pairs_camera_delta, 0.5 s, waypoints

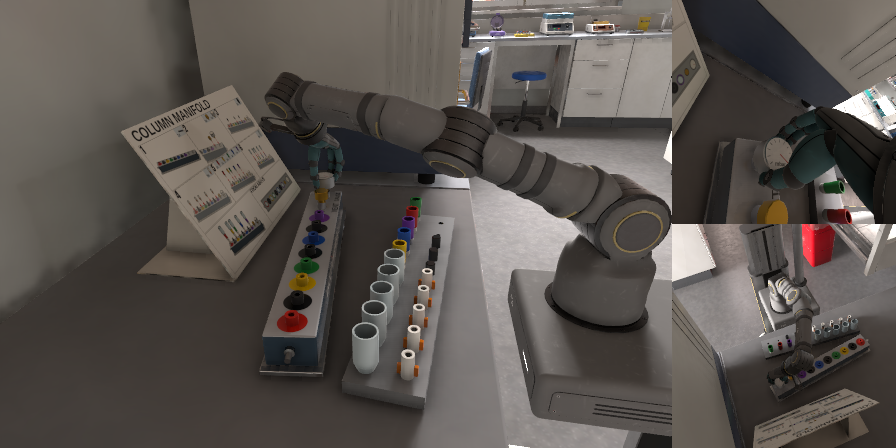R -20 -97 946, 3 90 44, 64 -36 68, 38, tips 12 8 105, 20 58 106, 5 57 106. Base. Camera 431, -4 -90 -44

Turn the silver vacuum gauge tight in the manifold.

position x=-4 y=-1 z=+1 rotation rx=-0.6 ry=-15.8 rz=-8.3 grip=+10 thumb thumb_x=+0 thumb_y=-6 thumb_z=+0 index index_x=+0 index_y=+8 index_z=+0 middle middle_x=+0 middle_y=+9 middle_z=+0 | base forward=+0 left=+0 turn_left=+0.0
